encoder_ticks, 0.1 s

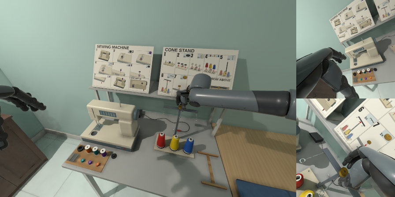R joints 88 76 -94 108 65 -49 60, 659 -225 317, 0 -1 -100, 100 7 0, 37, tips 16 20 124, 26 73 125, 6 74 125, -13 40 66. L joints -9 83 58 127 -87 99 -145, 360 299 518, 6 -4 -100, -100 -7 -5, 96, tips 17 13 122, 29 -106 123, 6 -107 125, -18 -107 121. Torso joints 734. Base. Head -3 34. Camera 139 -5 728, 83 -4 -56, -5 -100 0
3053,2907,981,3275,2792,1486,2736,37,16,20,124,26,73,125,6,74,125,-13,40,66,1948,2995,2705,3494,1058,3177,399,96,17,13,122,29,-106,123,6,-107,125,-18,-107,121,734,0,0,2048,2013,2435

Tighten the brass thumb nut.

3051,2909,983,3274,2795,1492,2733,38,16,19,124,26,73,125,6,74,125,-13,40,66,1948,2996,2705,3494,1058,3177,399,96,17,13,122,29,-106,123,6,-107,125,-18,-107,121,734,0,0,2048,2013,2435
